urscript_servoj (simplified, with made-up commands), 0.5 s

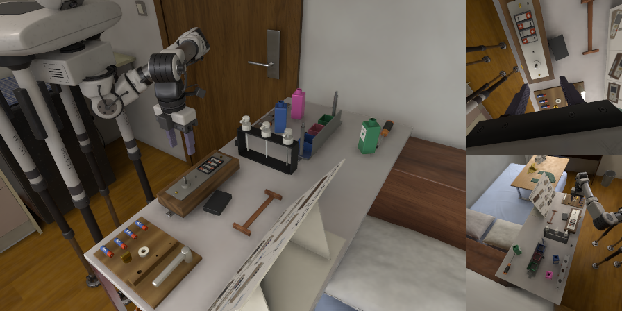R joints -42 112 73 114 63 96 -151, 621 -144 213, 0 1 -100, 96 -27 0, 60. Torso joints 617. Base. Camera 1049 -725 679, -34 73 -59, 92 38 -7
servoj([-0.7340, 1.9616, 1.2727, 1.9842, 1.0955, 1.6707, -2.6310])
rq_move(115)
set_torso([0.617])
set_base([0.000, 0.000, 0.0000])

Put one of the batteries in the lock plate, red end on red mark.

servoj([-0.7350, 1.9606, 1.2728, 1.9837, 1.0958, 1.6707, -2.6295])
set_base([-0.054, -0.081, 0.0024])
